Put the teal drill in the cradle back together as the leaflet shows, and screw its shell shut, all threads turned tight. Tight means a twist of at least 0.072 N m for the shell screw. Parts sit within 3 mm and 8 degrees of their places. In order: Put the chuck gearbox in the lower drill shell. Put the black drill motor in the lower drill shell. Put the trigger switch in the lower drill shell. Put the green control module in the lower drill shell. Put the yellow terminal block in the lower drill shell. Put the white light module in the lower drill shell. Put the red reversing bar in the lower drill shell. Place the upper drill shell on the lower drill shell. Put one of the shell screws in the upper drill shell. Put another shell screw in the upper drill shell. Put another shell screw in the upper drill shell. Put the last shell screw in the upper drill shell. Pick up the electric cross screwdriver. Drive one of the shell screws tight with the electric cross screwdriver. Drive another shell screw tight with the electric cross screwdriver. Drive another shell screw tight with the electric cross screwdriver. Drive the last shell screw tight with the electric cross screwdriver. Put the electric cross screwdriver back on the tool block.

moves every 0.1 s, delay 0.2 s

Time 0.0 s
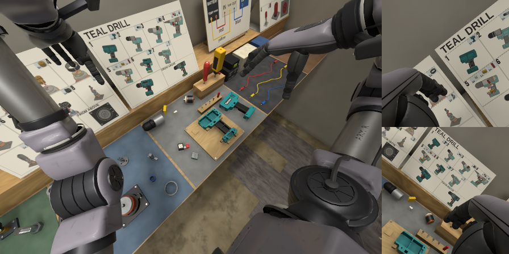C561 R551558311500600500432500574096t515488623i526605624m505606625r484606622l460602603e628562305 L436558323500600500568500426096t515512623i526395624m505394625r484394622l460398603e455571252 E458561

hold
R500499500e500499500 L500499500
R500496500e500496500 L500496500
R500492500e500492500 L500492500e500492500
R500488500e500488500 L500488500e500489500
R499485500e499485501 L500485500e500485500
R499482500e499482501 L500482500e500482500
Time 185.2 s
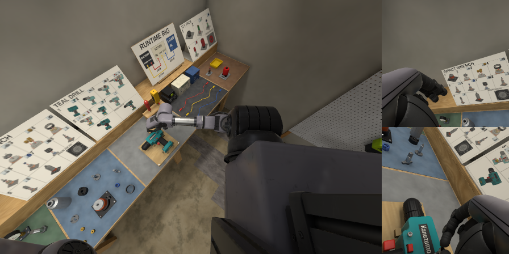C562 R443695340500600501401500488000t515536608i521554610m505544564r488542557l473539552e548641326 L386556258500600500599500488096t515512623i526395624m505394625r484394622l460398603e448569216 E417562

R533501478
R528502482
R518506488
R510508493
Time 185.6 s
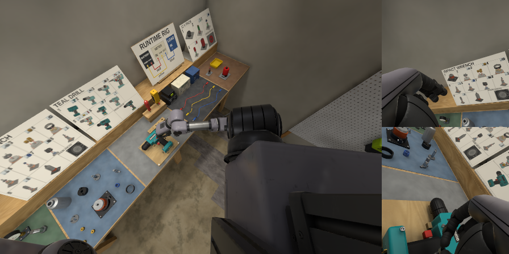C562 R458695329500600500401500488000t515536608i521554610m505544564r488542557l473539552e564638324 L386556258500600500599500488096t515512623i526395624m505394625r484394622l460398603e448569216 E417562

R504506496
R502502499
hold
hold
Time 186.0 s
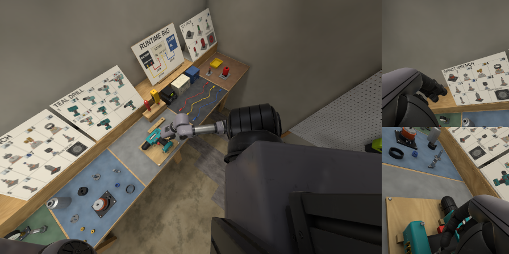C562 R462698327500600500401500488000t515536608i521554610m505544564r488542557l473539552e566638322 L386556258500600500599500488096t515512623i526395624m505394625r484394622l460398603e448569216 E417562

R499505501
R498510502
R499507501
R500503501
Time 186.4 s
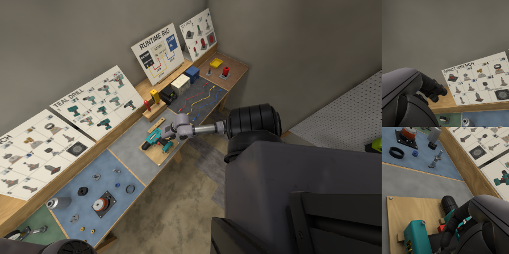C562 R462699327500600500401500488000t515536608i521554610m505544564r488542557l473539552e565639321 L386556258500600500599500488096t515512623i526395624m505394625r484394622l460398603e448569216 E417562

hold
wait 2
R500500499
R501501499
R501502499
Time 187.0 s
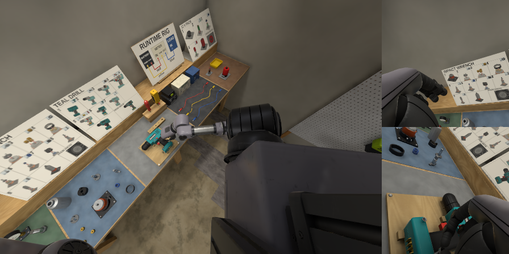C562 R462701327500600500401500488000t515536608i521554610m505544564r488542557l473539552e565639321 L386556258500600500599500488096t515512623i526395624m505394625r484394622l460398603e448569216 E417562

R500503500
R500504500
R500504500
R500505500
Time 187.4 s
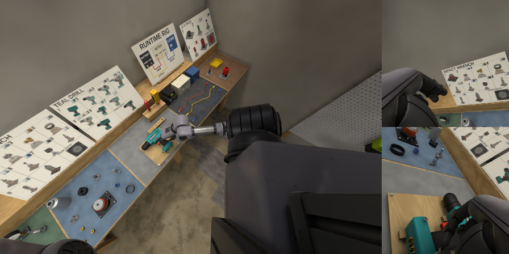C562 R462701327500600500401500488000t515536608i521554610m505544564r488542557l473539552e565640320 L386556258500600500599500488096t515512623i526395624m505394625r484394622l460398603e448569216 E417562

R500505500
R500505500
R500504500
R499504500
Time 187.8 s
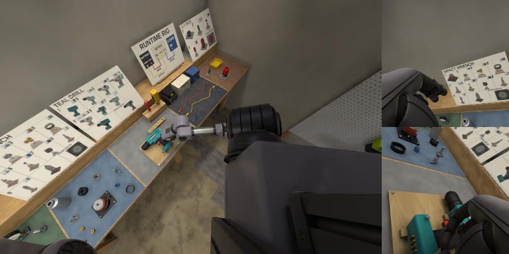C562 R462704327500600500401500488000t515536608i521554610m505544564r488542557l473539552e565641319 L386556258500600500599500488096t515512623i526395624m505394625r484394622l460398603e448569216 E417562

R500505500
R500505500
R500505500
R500505500
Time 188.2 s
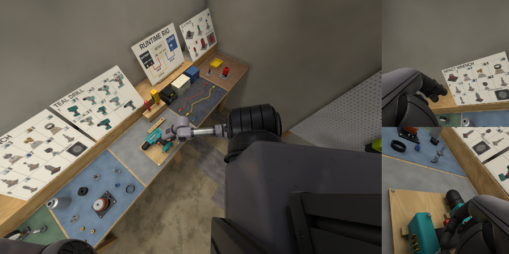C562 R462706327500600500401500488000t515536608i521554610m505544564r488542557l473539552e564641318 L386556258500600500599500488096t515512623i526395624m505394625r484394622l460398603e448569216 E417562

R500505500
hold
R500500500
hold
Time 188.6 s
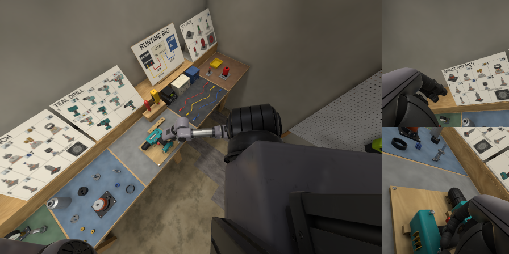C562 R462708327500600500401500488000t515536608i521553610m505544564r488542557l473539552e564642317 L386556258500600500599500488096t515512623i526395624m505394625r484394622l460398603e448569216 E417562

hold
Rt501502499i500498499
Rt500500499i500499500
Rt500499500i500501500
Rt500499500
Rt500499500i500502500
Rt500498500i500503500
Rt500495500i500507500m500499505r500499504l500499503
Rt501495500i501508500m500499507r500499505l500499505
Rt500497500m500499507r500498506
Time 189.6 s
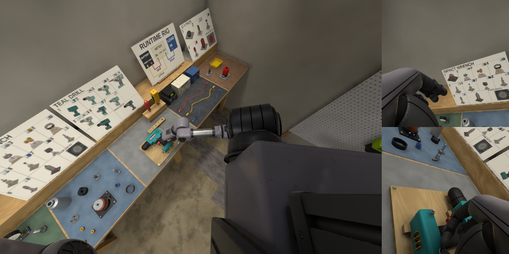C562 R462708327500600500401500488000t515534608i522555610m505544564r488542557l473539552e564642317 L386556258500600500599500488096t515512623i526395624m505394625r484394622l460398603e448569216 E417562

Rt500499500m500500505r500499505l500499504
hold
Rm500500502l500500502
Rl500500501
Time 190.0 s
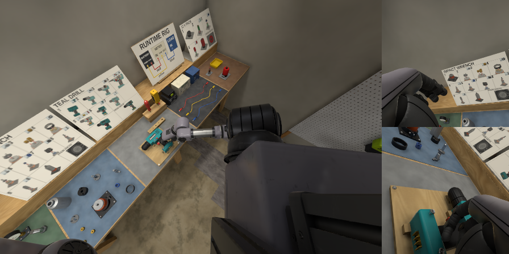C562 R462708327500600500401500488008t515530608i522563610m505543573r489540564l473538558e564642317 L386556258500600500599500488096t515512623i526395624m505394625r484394622l460398603e448569216 E417562

Rr500500501
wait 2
R500492500
R500484500
R500482501
R500484500
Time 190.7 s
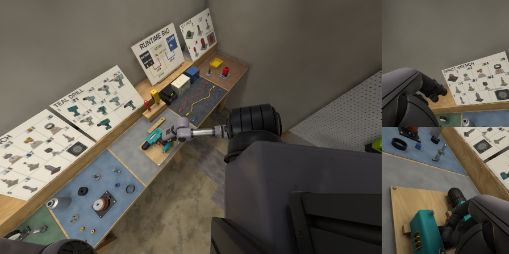C562 R462705327500600500401500488008t515530608i522563610m505543574r489540566l473537559e565641318 L386556258500600500599500488096t515512623i526395624m505394625r484394622l460398603e448569216 E417562

R500490500
hold
hold
hold
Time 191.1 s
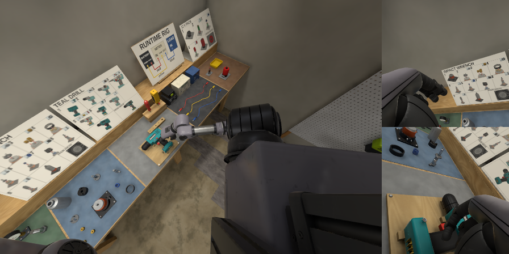C562 R462700327500600500401500488008t515530608i522563610m505543574r489540566l473537559e566639321 L386556258500600500599500488096t515512623i526395624m505394625r484394622l460398603e448569216 E417562

Rt500500501i500501502m500500501
Rt500493508i501510510m500501512r500499505l500500501
Rt499478515i502526516m500512532r500503526l501497514
Rt500469514i503536512m500542547r498529551l499511539
Rt500466507i503530504m500555539r496557549l492543547
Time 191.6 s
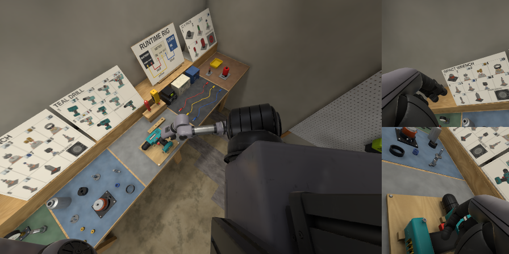C562 R462700327500600500401500488015t515526613i523569617m505543581r489539569l473537560e566639321 L386556258500600500599500488096t515512623i526395624m505394625r484394622l460398603e448569216 E417562

Ri501515499m500546518r495558529l487564529
Rt500488498i501506498m500528502r497535507l489551507
Ri500502499m500513499r498516498l495525495
Rr499509498l498509496
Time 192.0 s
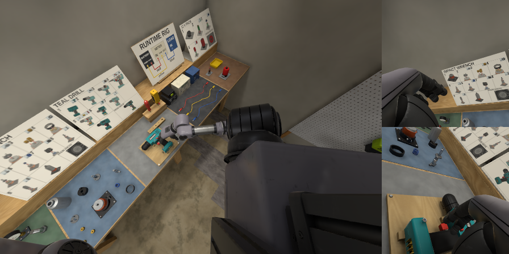C562 R462700327500600500401500488095t515490624i526603625m505597626r485594624l464586609e566639321 L386556258500600500599500488096t515512623i526395624m505394625r484394622l460398603e448569216 E417562

Ri500501500
hold
hold
R500485500t500507501i499493501m500498500r500497500l500498501
R500469500t500511501i499490501m500494500r501494500l501496502
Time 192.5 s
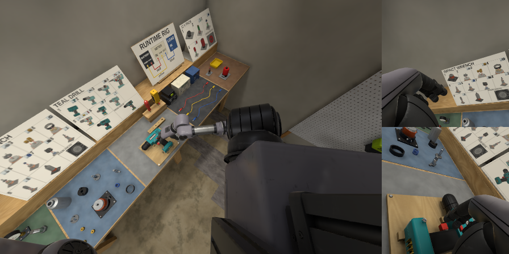C562 R462700327500600500401500488096t515488623i526606624m505606625r484606622l460602603e566639321 L386556258500600500599500488096t515512623i526395624m505394625r484394622l460398603e448569216 E417562

R499454501t500513501i499488501m500491500r501491500l501494503
R499445501500501500500t500512500i499490500m500489500r501490500l501493503
R496446502500502500500t500507500i500495500m500489500r501489500l501493503
R493449504500502500500t500506500i500495500m500489500r500495500l502493503
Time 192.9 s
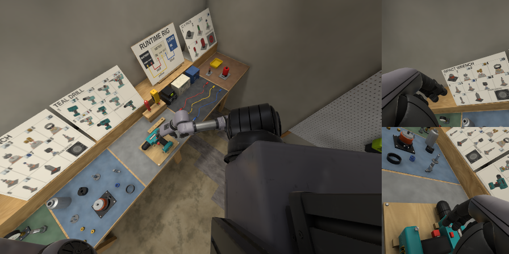C562 R462688327500600500401500488086t515498624i525596625m505601625r484600622l461598605e567633330 L386556258500600500599500488096t515512623i526395624m505394625r484394622l460398603e448569216 E417562

R482455508500506500500i500496500m500495500r500495500l501493502
R467464516500513500500i500499500m500499500r500496500
R454476523500518500500t500506500i500498500m500501500
R449488531500521500500t500501500m500498500
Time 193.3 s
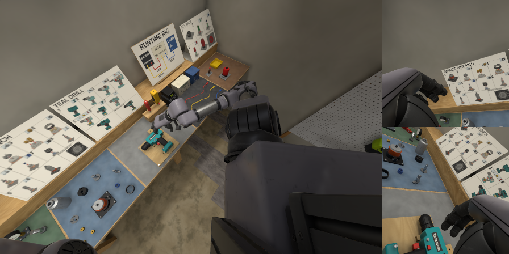C562 R459666330500600501400500493067t515506624i524588625m505588625r485591622l463589609e562612352 L386556258500600500599500488096t515512623i526395624m505394625r484394622l460398603e448569216 E417562

R455498536500521500500t500499500
R465501546500520500500
R481501556501517500500
R494501562501515500500
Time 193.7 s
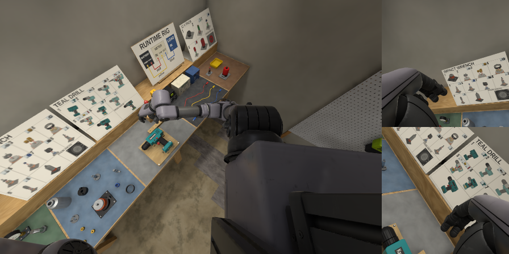C562 R437659344500600499403500526064t515508624i524586625m505587625r486587622l464586609e538634338 L386556258500600500599500488096t515512623i526395624m505394625r484394622l460398603e448569216 E417562

R502501563501514500500
R505501563501513500500
R506501560501511500500
R507501559501511500500
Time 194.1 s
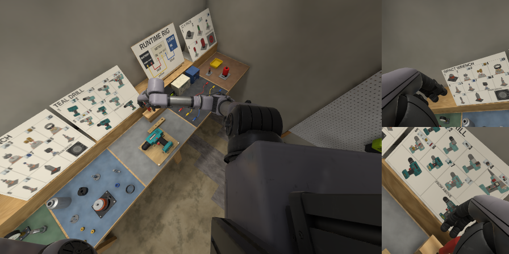C562 R434659371500600499412501547065t515507624i524586625m505587625r486587622l464586609e536622349 L386556258500600500599500488096t515512623i526395624m505394625r484394622l460398603e448569216 E417562

R506501552501510501500
R505500544501509501500
R504501534501507500500
R503501524501504500500
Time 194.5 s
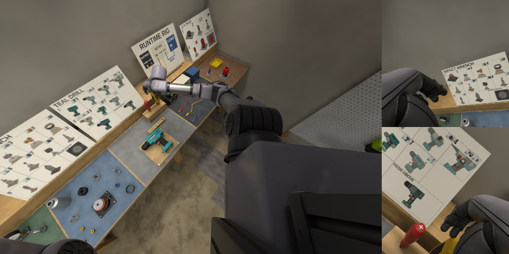C562 R437659392500600499419500559065t515507624i524586625m505587625r486587622l464586609e535617354 L386556258500600500599500488096t515512623i526395624m505394625r484394622l460398603e448569216 E417562

R502501514501502500500
hold
hold
hold
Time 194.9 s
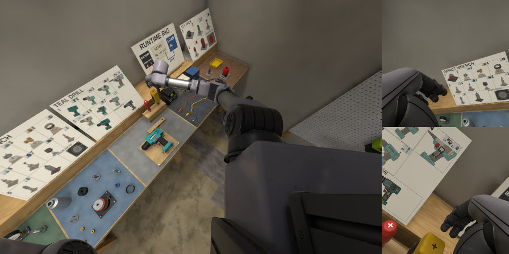C562 R438659404500600500424500564065t515507624i524586625m505587625r486587622l464586609e532615355 L386556258500600500599500488096t515512623i526395624m505394625r484394622l460398603e448569216 E417562

hold
R491508502
R483516502
R484522499
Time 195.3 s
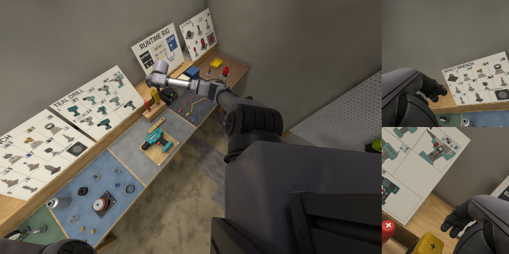C562 R437660405500600500424500564065t515507624i524586625m505587625r486587622l464586609e530617353 L387556258500600500599500488096t515512623i526395624m505394625r484394622l460398603e448569216 E417562

R492524500500499500500
R497522501
R499519500
R500515500
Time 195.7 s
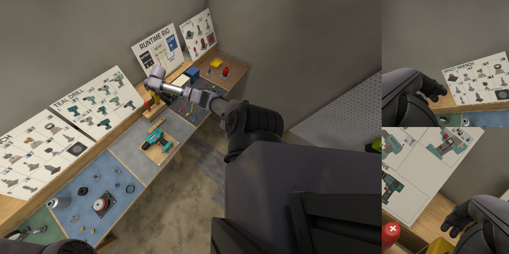C562 R432669404500600500423500564065t515507624i524586625m505587625r486587622l464586609e522623348 L386556258500600500599500488096t515512623i526395624m505394625r484394622l460398603e448569216 E417562

R500511500
hold
hold
hold
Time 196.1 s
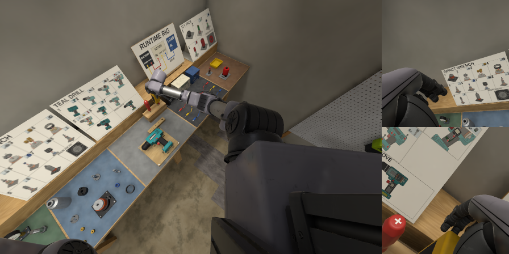C562 R432675404500600500423500564065t515507624i524586625m505587625r486587622l464586609e520625345 L386556258500600500599500488096t515512623i526395624m505394625r484394622l460398603e448569216 E417562

hold
Rt500502500i500498500m500498500r500498500l500498500
Rt500506500i500495500m500495500r500495500l501495500
Rm500495500
Rt500505500i500495500m500495500r500495500l501496500
Rt500505500i500495500m500495500r500495500l501496500
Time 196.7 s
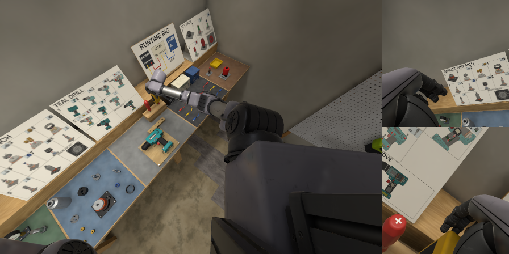C562 R432675404500600500423500564056t515512624i524582625m505583625r486583622l465582609e520625345 L386556258500600500599500488096t515512623i526395624m505394625r484394622l460398603e448569216 E417562

Ri500495500m500495500r500495500l501495500
Rt500504500i500495500m500495500r500495500l501496500
Rt500504500i500495500m500495500r500495500l501496500
Rt500504500i500495500m500495500r500495500l501496500
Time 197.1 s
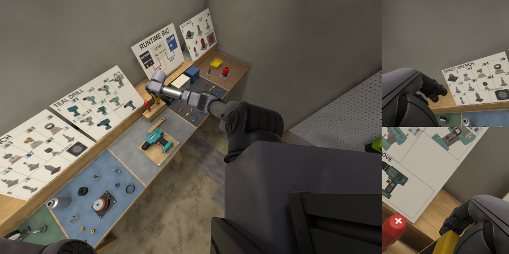C562 R432675404500600500423500564047t515516624i523577625m505578625r486578622l466577609e520625345 L386556258500600500599500488096t515512623i526395624m505394625r484394622l460398603e448569216 E417562

Rt500504500i500495500m500495500r500495500l501496500
Rt500499500i500499500m500499500r500495500l501495500
Rt501517497i499492498m500496499r500495500l501496500
Rt503534490i499484496m500492498r500496499
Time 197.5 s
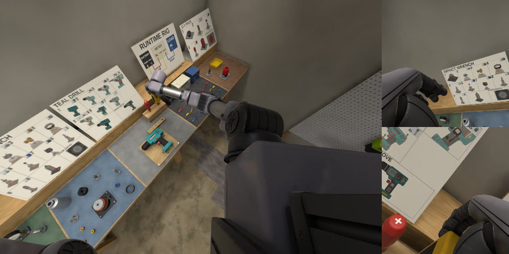C562 R432675404500600500423500564040t515518624i523573626m505573626r487573622l467573609e520625345 L386556258500600500599500488096t515512623i526395624m505394625r484394622l460398603e448569216 E417562

Rt505546482i498478493m500488496r500494499
Rt505543482i498478493
Rt505544481i498475492m500485495r500493498l501497500
Ri498474492
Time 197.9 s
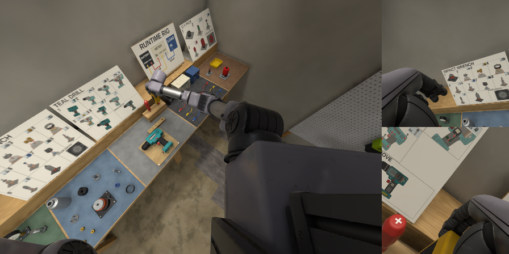C562 R432675404500600500423500564036t515522624i523572625m505572625r487572622l467569609e520625345 L386556258500600500599500488096t515512623i526395624m505394625r484394622l460398603e448569216 E417562

hold
hold
R500487500
R500472500
R500457501
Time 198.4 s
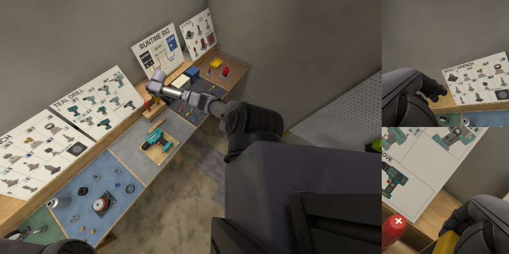C562 R432674404500600500423500564036t515522624i523572625m505572625r487572622l468566609e521625346 L386556258500600500599500488096t515512623i526395624m505394625r484394622l460398603e448569216 E417562

R501450497
R507460481
R515477462500500499500
R520494449
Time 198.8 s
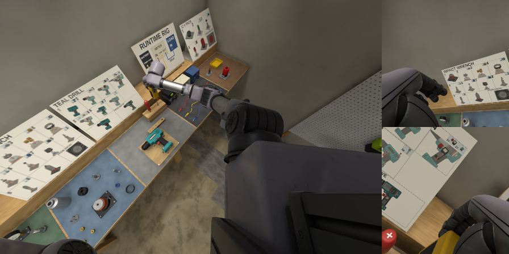C562 R433656403499600500423499564036t515522624i523572625m505572625r487572622l468566609e528617353 L386556258500600500599500488096t515512623i526395624m505394625r484394622l460398603e448569216 E417562

R520499445
R520501445499499499500
R517502446
R504502449499499500500
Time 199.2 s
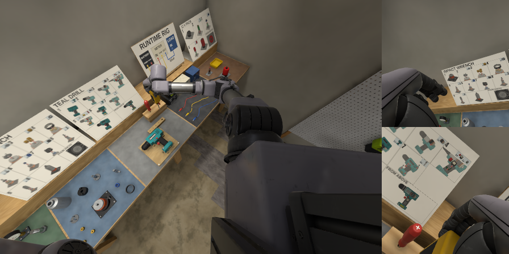C562 R440653384500600501423500564036t515522624i523572625m505572625r487572622l468566609e541612357 L386556258500600500599500488096t515512623i526395624m505394625r484394622l460398603e447569216 E417562

R490503452499499500500
R482502460499499499500
R482501467
R487502477500499499500
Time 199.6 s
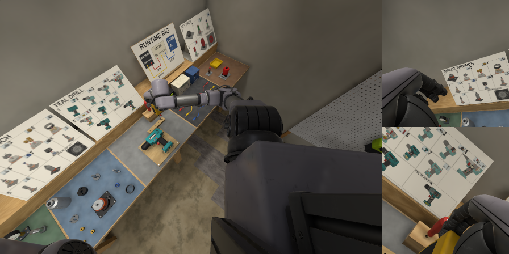C562 R442655362501600500422500563036t515522624i523572625m505572625r487572622l468566609e542624347 L386556258500600500599500488096t515512623i526395624m505394625r484394622l460398603e447569216 E417562

R491504484
R496502493
R498500498
hold
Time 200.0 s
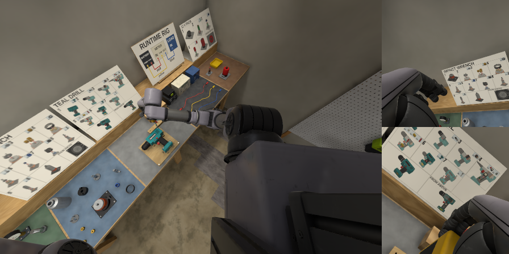C562 R437656351502600500422501562036t515522624i523572625m505572625r487572622l468566609e530640329 L386556258500600500599500488096t515512623i526395624m505394625r484394622l460398603e448569216 E417562

hold
R499502499
R499505499
R499505499
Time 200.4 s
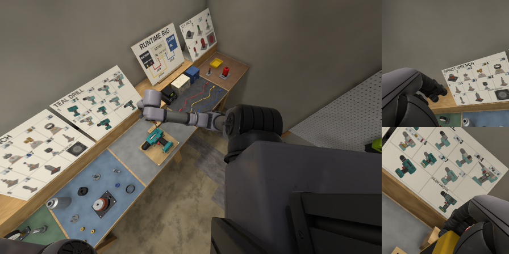C562 R436656351502600500422501562036t515522624i523572625m505572625r487572622l468566609e529641328 L386556258500600500599500488096t515512623i526395624m505394625r484394622l460398603e448569216 E417562

R500504500
hold
hold
hold
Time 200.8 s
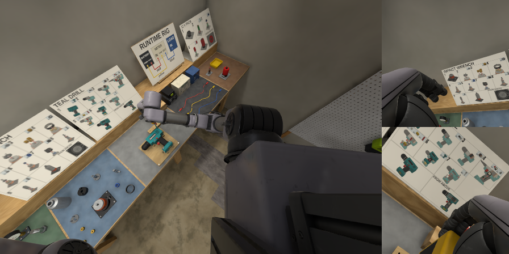C562 R436659350502600500422501562036t515522624i523572625m505572625r487572622l468566609e530642327 L386556258500600500599500488096t515512623i526395624m505394625r484394622l460398603e448569216 E417562

R500501500
R500503500
R500506500
R500508500
R501508500
R502509501
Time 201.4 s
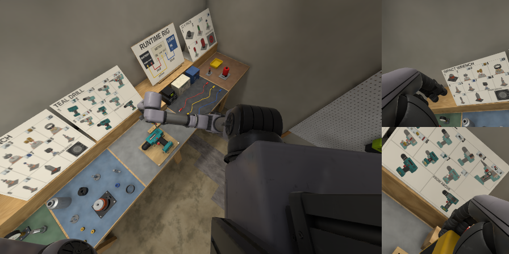C562 R436659351501600500422501562036t515522624i523572625m505572625r487572622l468566609e530642326 L386556258500600500599500488096t515512623i526395624m505394625r484394622l460398603e448569216 E417562

hold
R503510500
hold
hold
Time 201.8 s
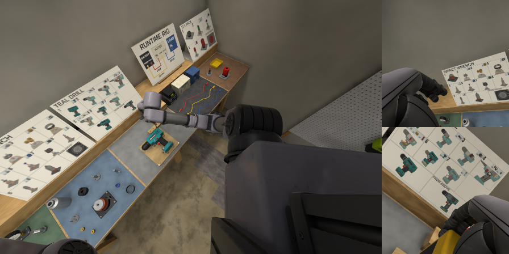C562 R435659351501600500421501562036t515522624i523572625m505572625r487572622l468566609e529642326 L386556258500600500599500488096t515512623i526395624m505394625r484394622l460398603e448569216 E417562

hold
R502510500500501500500
hold
R503509499499501499500
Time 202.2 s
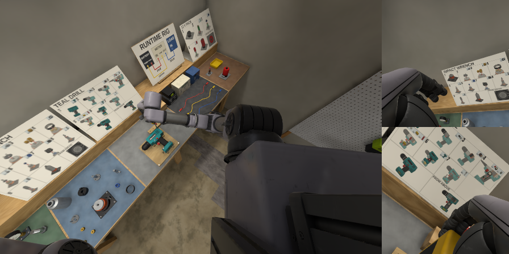C562 R435659351501600500421501562036t515522624i523572625m505572625r487572622l468566609e530642326 L386556258500600500599500488096t515512623i526395624m505394625r484394622l460398603e448569216 E417562

hold
R502510499
hold
hold
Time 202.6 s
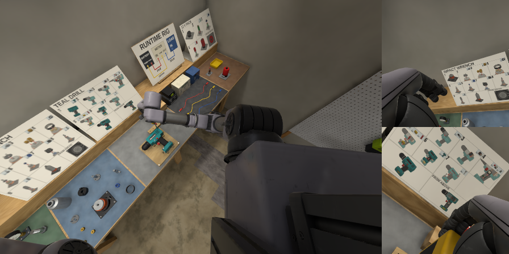C562 R435660351502600500422501563036t515522624i523572625m505572625r487572622l468566609e529642326 L386556258500600500599500488096t515512623i526395624m505394625r484394622l460398603e448569216 E417562

hold
R503510499500501500500
hold
hold
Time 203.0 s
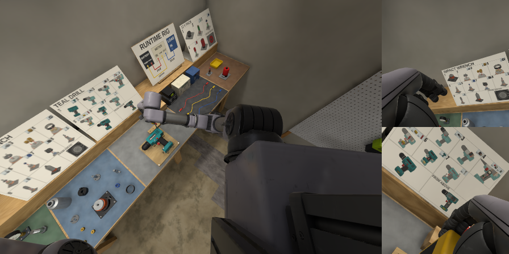C562 R435660351502600500422501563036t515522624i523572625m505572625r487572622l468566609e529642326 L386556258500600500599500488096t515512623i526395624m505394625r484394622l460398603e448569216 E417562

hold
hold
R502510499
hold
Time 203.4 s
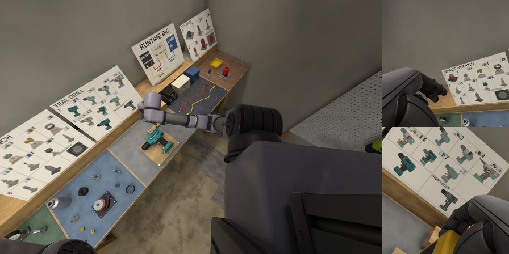C562 R435660351501600500423501563036t515522624i523572625m505572625r487572622l468566609e529642326 L386556258500600500599500488096t515512623i526395624m505394625r484394622l460398603e448569216 E417562

R503510499
R503510499500501499500
Rt508544481i498476492m500486495r500493499
R500500499500500500500t513546482r501493499
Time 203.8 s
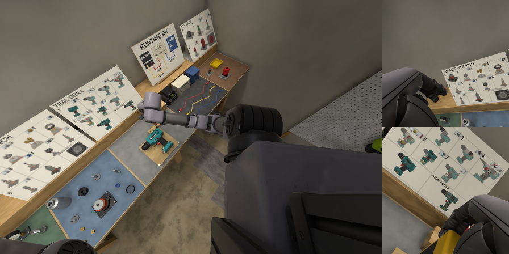C562 R435660352501600500423501563035t509521623i522569625m505572625r487575622l468566609e530642326 L386556258500600500599500488096t515512623i526395624m505394625r484394622l460398603e448569216 E417562

Rt518547482i499483494m500487496
hold
hold
hold
